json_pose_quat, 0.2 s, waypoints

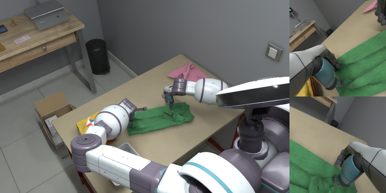R 724 -295 61, -3 2 -100, 91 -40 -3, 38, tips 22 29 153, 30 87 154, 6 88 155. L 785 -26 45, -5 1 -100, -92 40 5, 35, tips 21 -30 153, 30 -86 155, 6 -86 154. Base. Camera -141 536 1307, 57 -42 -70, -63 -77 -5
{"right": {"position": [0.724, -0.295, 0.061], "rotation": [0.015, -0.838, -0.545, 0.007], "gripper": 0.038, "thumb": [0.022, 0.029, 0.153], "index": [0.030, 0.087, 0.154], "middle": [0.006, 0.088, 0.155]}, "left": {"position": [0.785, -0.026, 0.045], "rotation": [0.019, 0.548, -0.836, -0.018], "gripper": 0.035, "thumb": [0.021, -0.030, 0.153], "index": [0.030, -0.086, 0.155], "middle": [0.006, -0.086, 0.154]}, "base": [0.000, 0.000, 0.000]}

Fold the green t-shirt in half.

{"right": {"position": [0.731, -0.299, 0.084], "rotation": [0.014, -0.838, -0.545, 0.006]}, "left": {"position": [0.793, -0.029, 0.068], "rotation": [0.018, 0.548, -0.836, -0.017], "thumb": [0.021, -0.031, 0.153], "middle": [0.006, -0.086, 0.155]}}
